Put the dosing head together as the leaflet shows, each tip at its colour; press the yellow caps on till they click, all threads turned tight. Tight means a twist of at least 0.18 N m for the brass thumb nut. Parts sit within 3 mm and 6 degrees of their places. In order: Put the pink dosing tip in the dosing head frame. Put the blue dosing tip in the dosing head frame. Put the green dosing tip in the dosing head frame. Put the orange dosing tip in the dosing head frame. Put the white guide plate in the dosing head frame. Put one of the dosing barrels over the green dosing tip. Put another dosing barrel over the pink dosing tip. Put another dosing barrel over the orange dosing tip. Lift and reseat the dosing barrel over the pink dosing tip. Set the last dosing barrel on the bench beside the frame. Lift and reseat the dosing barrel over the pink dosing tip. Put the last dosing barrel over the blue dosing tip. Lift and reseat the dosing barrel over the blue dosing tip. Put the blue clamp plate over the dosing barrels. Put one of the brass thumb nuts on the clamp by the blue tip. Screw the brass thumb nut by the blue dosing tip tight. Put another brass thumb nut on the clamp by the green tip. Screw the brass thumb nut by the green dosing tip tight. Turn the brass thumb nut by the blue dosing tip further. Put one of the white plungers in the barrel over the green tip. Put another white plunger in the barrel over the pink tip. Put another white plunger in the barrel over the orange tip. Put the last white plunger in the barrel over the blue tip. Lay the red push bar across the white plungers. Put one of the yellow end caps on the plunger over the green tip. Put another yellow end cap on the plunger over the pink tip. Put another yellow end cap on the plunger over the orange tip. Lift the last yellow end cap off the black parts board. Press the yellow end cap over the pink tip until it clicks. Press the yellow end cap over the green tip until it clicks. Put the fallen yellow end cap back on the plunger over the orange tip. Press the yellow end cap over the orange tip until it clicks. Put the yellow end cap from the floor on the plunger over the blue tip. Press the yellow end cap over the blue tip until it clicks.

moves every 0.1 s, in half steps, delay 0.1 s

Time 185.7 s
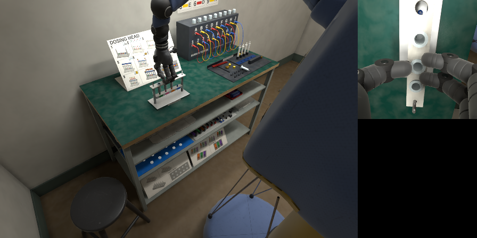C544 R478632467502600504562502422011t500481659i515515661m485514660e565490498

R502496496m500498499
R502494496502500502500
R502494496504500504500
R502494496506500504500
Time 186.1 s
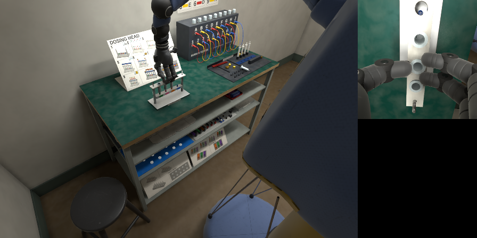C544 R478631468501600505562504422011t500481659i515514661m485514660e566489498

hold
Ri500497498m500497498
Rt500505498
hold
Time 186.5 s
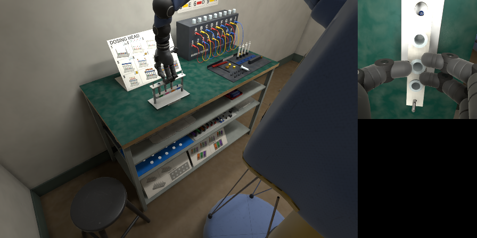C544 R479631468500600507562505422011t500481659i515514660m485514660e566489498

Rt500504498m500498499
hold
R500500496
R500502496t500505497
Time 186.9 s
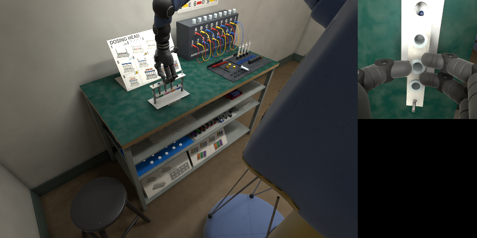C544 R479631467500600507562505422011t500480659i515514660m485514660e566489498

Rm500497498
R502502496
R502502496
R500496498m500498499
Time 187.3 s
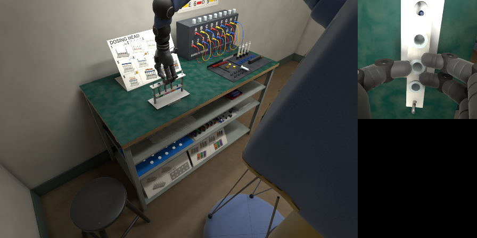C544 R479632467500600507562505422011t500480659i515514660m485513660e566489498

hold
R500496496
hold
hold
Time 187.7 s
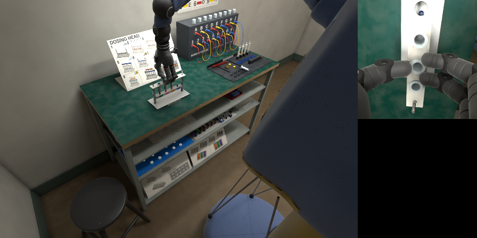C544 R479632468500600507562505422011t500480659i515514660m485514660e566489498

hold
R500496496
R500494496
R500494498494500496500
R500494498490500491500
